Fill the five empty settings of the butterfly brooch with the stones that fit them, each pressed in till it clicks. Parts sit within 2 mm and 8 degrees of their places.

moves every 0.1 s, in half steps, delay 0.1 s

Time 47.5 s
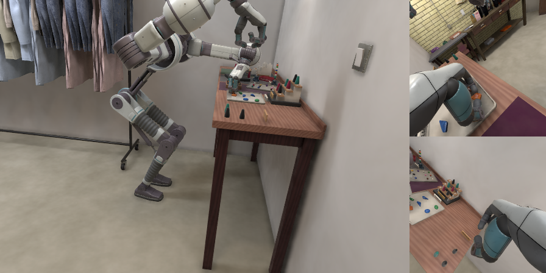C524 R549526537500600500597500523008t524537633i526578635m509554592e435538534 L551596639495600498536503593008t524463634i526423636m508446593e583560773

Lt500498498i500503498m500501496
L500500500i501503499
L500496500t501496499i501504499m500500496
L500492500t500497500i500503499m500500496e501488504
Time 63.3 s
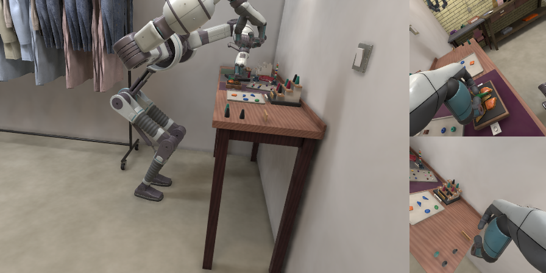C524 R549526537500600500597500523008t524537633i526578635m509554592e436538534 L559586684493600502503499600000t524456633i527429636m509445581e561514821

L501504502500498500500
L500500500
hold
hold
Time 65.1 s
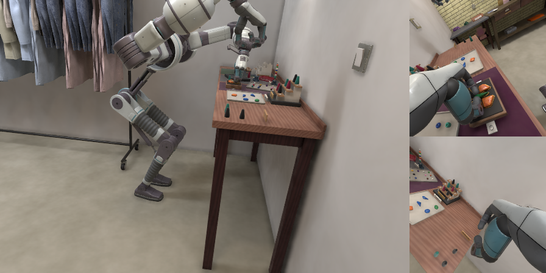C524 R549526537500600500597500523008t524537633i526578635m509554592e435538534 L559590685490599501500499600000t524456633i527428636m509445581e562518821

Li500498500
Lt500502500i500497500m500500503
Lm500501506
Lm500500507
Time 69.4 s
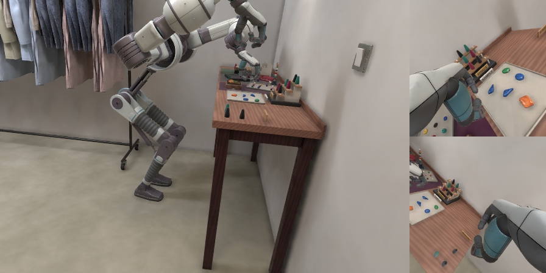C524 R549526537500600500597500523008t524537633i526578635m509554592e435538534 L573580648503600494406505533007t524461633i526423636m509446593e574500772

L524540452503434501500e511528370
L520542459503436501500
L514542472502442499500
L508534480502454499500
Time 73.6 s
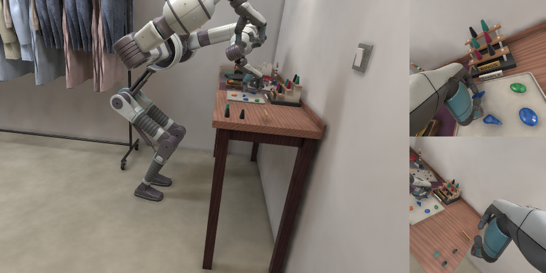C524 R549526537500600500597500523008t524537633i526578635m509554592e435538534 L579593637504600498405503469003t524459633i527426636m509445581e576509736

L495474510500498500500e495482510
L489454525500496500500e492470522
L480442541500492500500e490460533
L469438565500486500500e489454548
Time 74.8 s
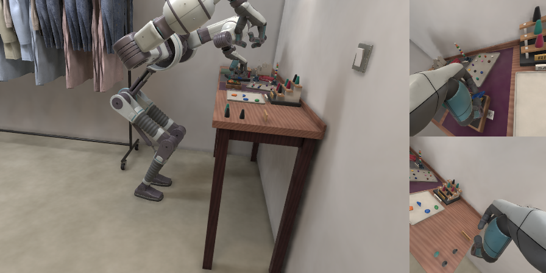C524 R549526537500600500597500523008t524537633i526578635m509554592e435538534 L560583676506600498419504442003t524459633i527426636m509445581e573497760

L491528518503490501500e498494494
L496516508e502506493
Le501502497
hold
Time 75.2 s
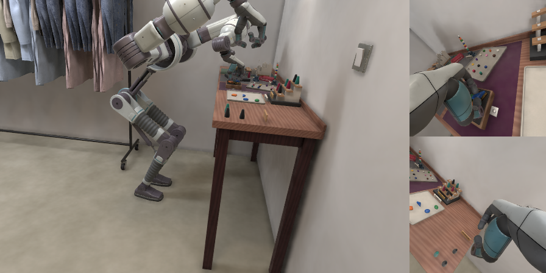C524 R549526537500600500597500523008t524537633i526578635m509554592e435538534 L558587679506600500422504437003t524459633i527426636m509445581e573495759

hold
hold
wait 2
L500504500
L501510502498500501500
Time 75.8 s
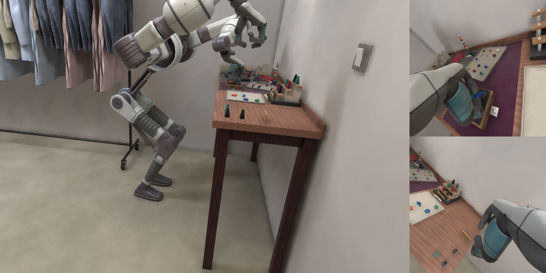C524 R549526537500600500597500523008t524537633i526578635m509554592e435538534 L558587679506600500422504438003t524459633i527426636m509445581e573495759

L501512502
L501510502
L500506500
L500504500
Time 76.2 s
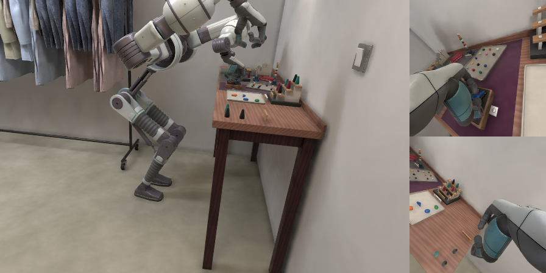C524 R549526537500600500597500523008t524537633i526578635m509554592e435538534 L558589680505600499422504437003t524459633i527426636m509445581e573496759

L500504500
Lt500498499i500504498
Lt500499500i500501500
Lt500501500i500499500
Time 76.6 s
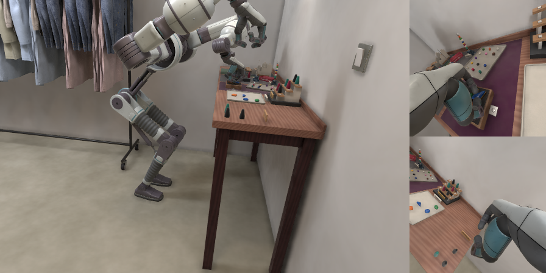C524 R549526537500600500597500523008t524537633i526578635m509554592e435538534 L558590680505600499422504437003t524459633i527426636m509445581e573497759

hold
Lt500502500i500499500
Li500498500
Lt500503501i500498500
Lt500504501i500498500
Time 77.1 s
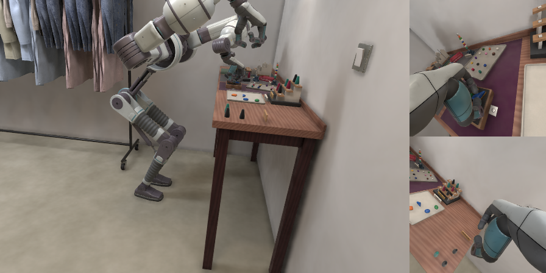C524 R549526537500600500597500523008t524537633i526578635m509554592e435538534 L559590680505600499422504437004t524459632i527424636m509445581e573497759

hold
hold
Lt499503501
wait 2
L500492500
L503484501t499500501
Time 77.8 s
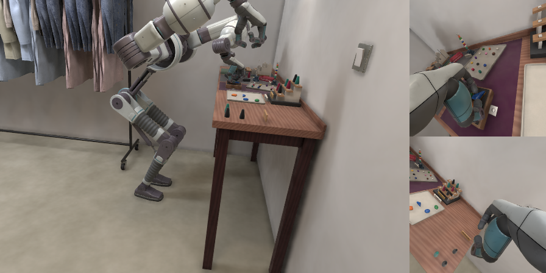C524 R549526537500600500597500523008t524537633i526578635m509554592e435538534 L558590680505600499422504437009t525464633i527423636m509445581e573497759

L515482506503502497500t499499500
L527486510506502494500t500497500i500499500m500501505
L528494509506500494500m500500507
L521500506505500496500m500500508
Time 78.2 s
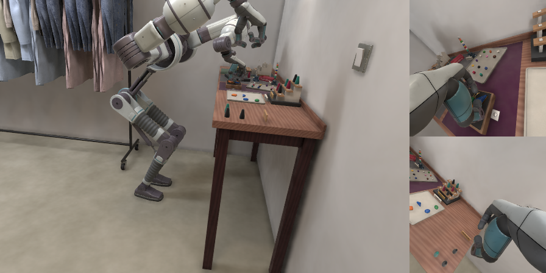C524 R549526537500600500597500523008t524537633i526578635m509554592e435538534 L562587681508600502422507438008t524463634i527422636m509446584e572495761

L511510502m500500506
L502516499m500500504
L497522499
L497530499m500500501e503506484
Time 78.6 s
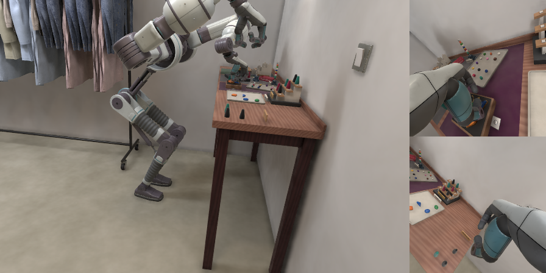C524 R549526537500600500597500523008t524537633i526578635m509554592e435538534 L564588681509600503422509439006t524460632i527422636m509446592e573496760

L500532500m500500501e503508484
L503534501e506512485
Lt500505506e507516489
Lt501507508
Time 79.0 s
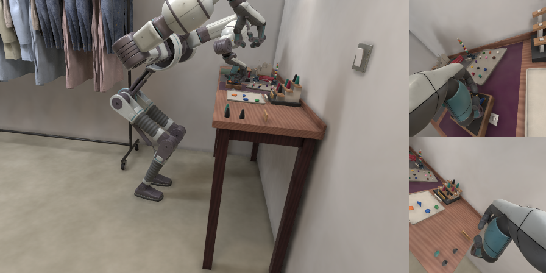C524 R549525537500600500597500523008t524537633i526578635m509554592e435538534 L563590680509600503422508439002t524456627i527422636m509446593e573496759

Lt501508509
Lt501509510
Lt501510511
L506522504t501505507i500502499
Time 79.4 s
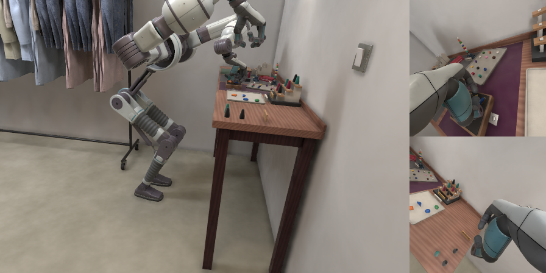C524 R549525537500600500597500523008t524537633i526578635m509554592e435538534 L563589681508600502422508438002t524457628i527422636m509446593e573496760

L506508504t501505505i500503499
L504496501t501501502i501506497m500500497
L504486492t501497501i501508497m500501496
L502470476501504497500t500501503i500499501m500500501
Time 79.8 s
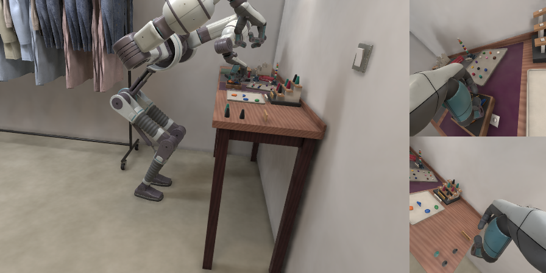C524 R550526537500600500597500523008t524537633i526578635m509554592e436538534 L563588681508600503422508438002t524459631i527426634m509446591e572495760

L501454453501510497500t499502502i499496502
L502450425500524500500
L507458396499538503500e489482455
L510474380497548503500e494494449
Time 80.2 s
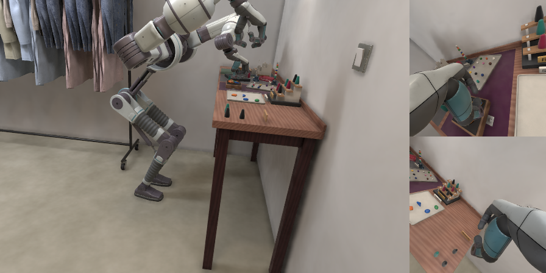C524 R549525537500600500597500523008t524537633i526578635m509554592e436538534 L564581672509600503417509445004t524459633i527424635m509446593e571492756

L512492372497552503500e500508443
L510514374497552503500e509526444
L508534381497552503500e512536449
L507548401497550503500e524560465
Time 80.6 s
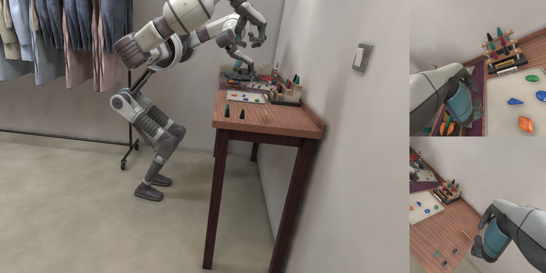C524 R549525537500600500597500523008t524537633i526578635m509554592e436538534 L566578648506600500403506475005t524460633i526424635m509446593e571493744

L505554427495544504500e535584486
L506550454495534504500e532576500
L505540477497522503500
L502524489498514501500
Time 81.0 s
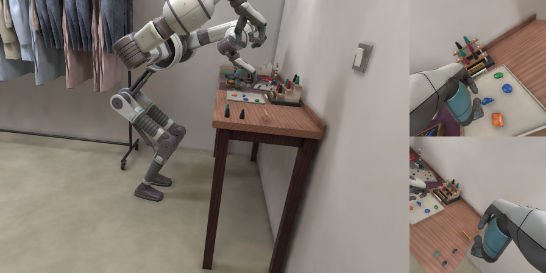C524 R549526537500600500597500523008t524537633i526578635m509554592e435538534 L567588632503600498400503505005t524460633i526424635m509446593e576506738

L499512496
hold
hold
hold
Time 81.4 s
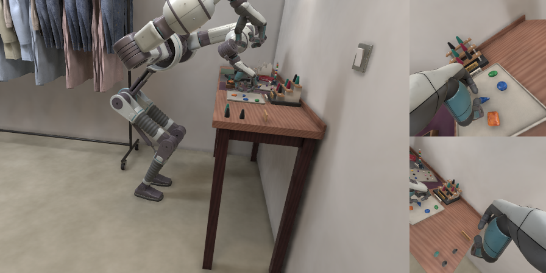C524 R549526537500600500597500523008t524537633i526578635m509554592e435538534 L567591630503600498401503511005t524460633i526424635m509446593e577509739

hold
hold
hold
L500508500498498501500
L497518499498496501500
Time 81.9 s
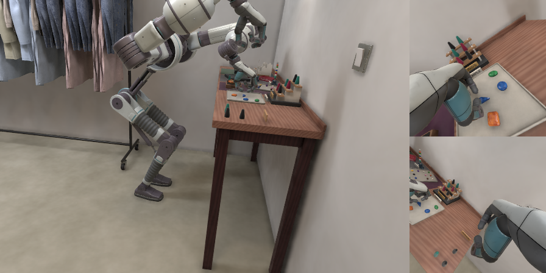C524 R549526537500600500597500523008t524537633i526578635m509554592e436538534 L567591630503600497401503511005t524460633i526424635m509446593e577509739

L497524499500494500500
L497522499
L500516500
L500510500
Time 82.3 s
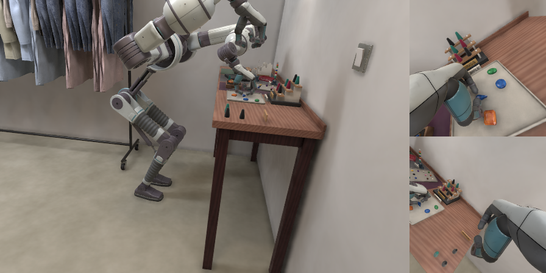C524 R549526537500600500597500523008t524537633i526578635m509554592e436538534 L567596630503600497400503508005t524460633i526424635m509446593e577511737

hold
hold
Lt500497500i500502500
Lt500494500i500505500
hold
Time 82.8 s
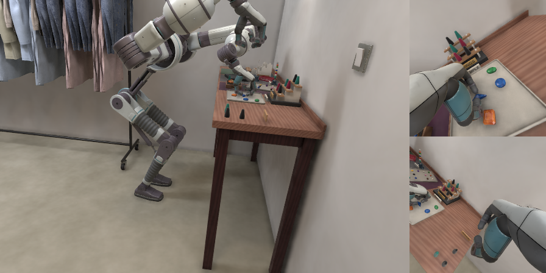C524 R549526537500600500597500523008t524537633i526578635m509554592e436538534 L567596630503600497400503508004t524459633i526424635m509446593e578512737

Lt500500499i500501500
Lt501498498i501502498m500500498
Lt501497497i501504497m500501496
Lt501496498
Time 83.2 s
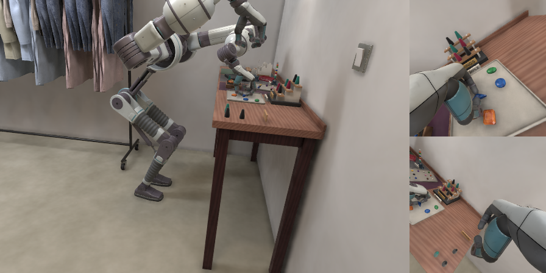C524 R549526537500600500597500523008t524537633i526578635m509554592e435538534 L567596630503600497400503508002t523458634i527426636m509446593e578512737

Lm500500496
L500496500i500503499m500500496
L500492500m500500496
L500486500m500500496
